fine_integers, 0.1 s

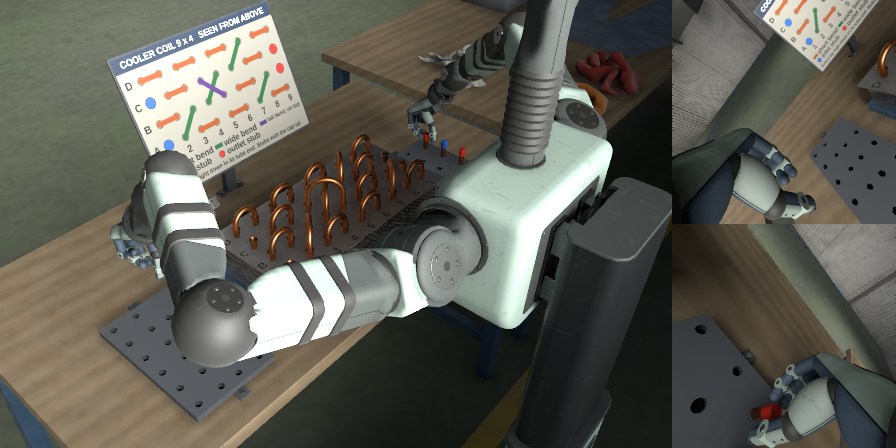R 557 -509 907, -11 1 -99, 99 -1 -11, 24, tips 12 -2 105, 18 34 98, 4 35 94, -8 28 56. L 469 378 1114, -1 1 -100, -100 1 1, 18, tips 13 -4 104, 16 -35 98, 4 -35 94, -8 -27 57. Base. Camera -284 782 1838, 51 -59 -63, -75 -66 0
55719,-50928,90689,-21681,-21540,1147,2423,1212,-220,10460,1768,3449,9763,420,3476,9406,-802,2750,5645,46863,37808,111447,22073,-22327,-186,1793,1261,-445,10448,1627,-3474,9760,420,-3521,9444,-773,-2730,5665,0,0,0

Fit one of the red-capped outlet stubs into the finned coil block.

55483,-50921,90441,-21651,-21560,1149,2392,1227,-189,10473,1766,3443,9763,420,3469,9408,-791,2723,5701,46861,37815,111447,22070,-22324,-176,1767,1248,-467,10449,1626,-3481,9767,420,-3506,9439,-771,-2738,5666,-1,-5,4
